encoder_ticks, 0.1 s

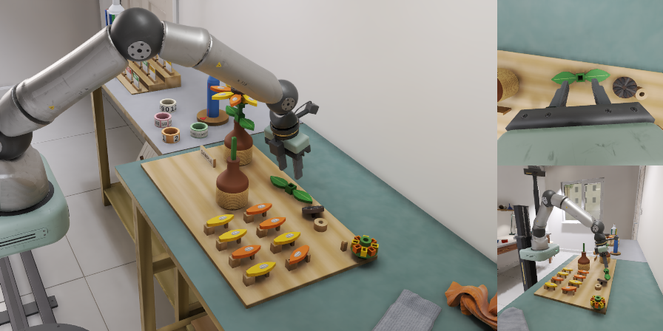R joints 37 47 28 82 -18 42 -20, 665 -186 84, 25 6 -97, 22 -98 0, 44. Torso joints 467. Base. Camera -49 -1157 816, 44 73 -52, 87 -49 5
2465,2584,2361,2986,1843,2528,1824,44,467,0,0,2048

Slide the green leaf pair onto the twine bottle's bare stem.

2463,2589,2360,2984,1842,2525,1825,44,467,0,0,2048
